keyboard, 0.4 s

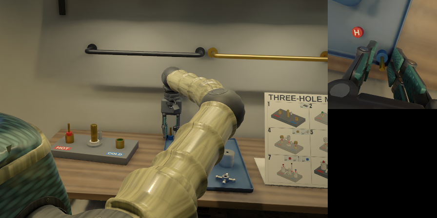R 39 500 1251, 0 100 0, -99 0 11, 31. Base. Camera 536, 1 30 95, 100 -2 0

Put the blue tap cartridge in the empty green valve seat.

> x29
